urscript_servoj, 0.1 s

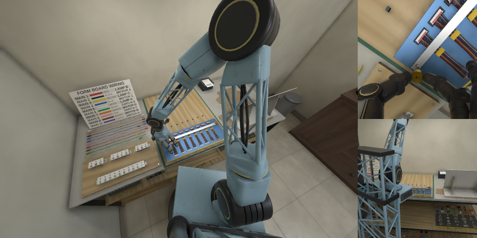R joints -17 32 40 131 -42 30 -155, 360 370 74, 0 0 -100, -43 -90 0, 19, tips 0 -22 175, 30 99 175, 0 20 178, -30 97 176. Torso joints 488. Base. Head 7 54. Camera 13 212 828, 59 7 -81, 12 -99 0
servoj([-0.2938, 0.5526, 0.6909, 2.2894, -0.7300, 0.5250, -2.7020])
rq_move(224)
set_thumb([0.000, -0.022, 0.175])
set_index([0.030, 0.099, 0.175])
set_middle([0.000, 0.020, 0.178])
set_ring([-0.030, 0.097, 0.176])
set_torso([0.488])
set_base([0.000, 0.000, 0.0000])
set_head([0.1181, 0.9376])

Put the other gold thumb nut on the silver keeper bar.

servoj([-0.2830, 0.5559, 0.6888, 2.2873, -0.7334, 0.5245, -2.7118])
rq_move(248)
set_thumb([0.000, -0.013, 0.173])
set_middle([0.000, 0.007, 0.173])
set_ring([-0.030, 0.096, 0.176])
set_base([0.000, 0.000, 0.0001])
